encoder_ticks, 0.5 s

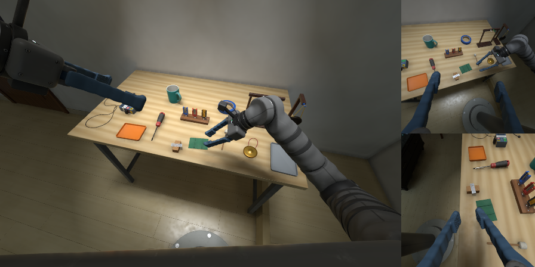R joints 33 33 -34 119 -142 99 -58, 477 -49 153, 17 64 -75, 98 -16 8, 36. L joints 74 54 -24 139 -123 120 -1, 392 168 445, 49 -47 -73, -66 -75 4, 124. Camera 97 -2 642, 64 -2 -77, -3 -100 0
2420,2419,1666,3404,428,3176,1392,36,2888,2666,1775,3635,646,3416,2036,124

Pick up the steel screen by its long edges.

2717,2263,1299,3129,369,3225,1498,36,2885,2667,1778,3635,647,3414,2036,124
